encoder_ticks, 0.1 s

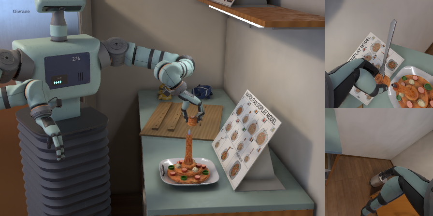R joints 49 67 -46 135 77 -104 105, 420 -204 216, 0 0 -100, 100 0 0, 81, tips 13 -10 103, 18 89 104, 3 90 105. L joints 58 63 -47 113 99 -140 156, 491 302 235, 0 0 -100, -61 -79 0, 22, tips 11 -22 104, 15 -57 105, 1 -56 105. Torso joints 305. Base. Camera 1555 -618 752, -76 56 -32, 59 81 0
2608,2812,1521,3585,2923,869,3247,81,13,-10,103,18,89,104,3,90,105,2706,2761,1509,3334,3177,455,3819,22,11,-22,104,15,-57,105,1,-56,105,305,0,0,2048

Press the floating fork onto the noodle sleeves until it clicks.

2608,2812,1521,3584,2923,869,3247,81,13,-10,103,18,89,104,3,90,105,2703,2759,1511,3333,3173,458,3815,7,15,-58,87,17,-31,93,3,-43,99,305,0,0,2048
